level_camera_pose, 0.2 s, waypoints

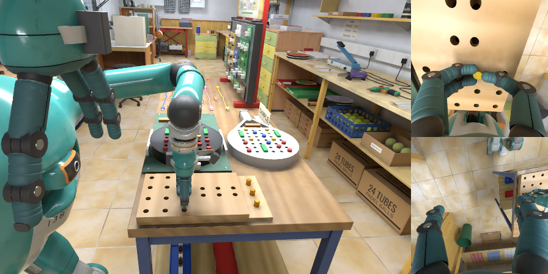R -123 136 221, 0 100 0, 4 0 100, 126, tips 0 -75 146, 12 74 147, -12 74 147. L -37 431 519, 0 100 1, 9 1 -100, 6, tips 0 12 129, 12 -11 131, -12 -11 131. Base. Camera 445, 2 44 90, 100 -4 0
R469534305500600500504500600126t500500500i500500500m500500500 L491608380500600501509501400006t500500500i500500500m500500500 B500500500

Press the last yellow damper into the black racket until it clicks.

L491600381500600500509500400000t500493496i500507497m500507497
